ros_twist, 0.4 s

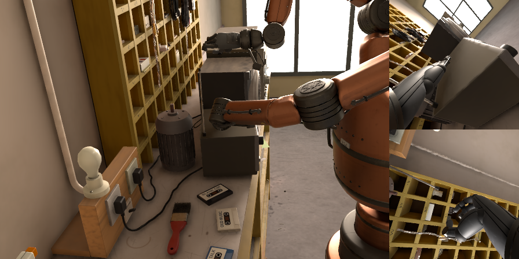R 568 -194 1236, 67 -63 -40, 74 53 41, 13, tips 15 22 90, 15 58 92, 6 37 62, -8 34 56. L 535 -107 964, 1 -28 -96, -3 96 -28, 20, tips 47 -87 63, 22 -119 83, 3 -120 94, -15 -118 87. Camera 577 1097 1558, 4 -91 -42, -100 -1 -9

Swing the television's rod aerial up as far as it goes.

right_twist: {linear: {x: -0.012, y: -0.005, z: 0.002}, angular: {x: 0.00, y: 0.00, z: 0.00}}
right_gripper: {position: 0.014}
right_thumb: {thumb_x: 0.000, thumb_y: 0.000, thumb_z: 0.000}
right_index: {index_x: 0.000, index_y: 0.000, index_z: 0.000}
right_middle: {middle_x: 0.000, middle_y: 0.000, middle_z: 0.000}
right_ring: {ring_x: 0.000, ring_y: 0.000, ring_z: 0.000}
left_twist: {linear: {x: -0.033, y: 0.156, z: 0.021}, angular: {x: 0.00, y: 0.00, z: 0.00}}
left_gripper: {position: 0.025}
left_thumb: {thumb_x: 0.000, thumb_y: 0.000, thumb_z: 0.000}
left_index: {index_x: 0.000, index_y: 0.000, index_z: 0.000}
left_middle: {middle_x: 0.002, middle_y: -0.012, middle_z: -0.012}
left_ring: {ring_x: 0.000, ring_y: -0.004, ring_z: -0.004}
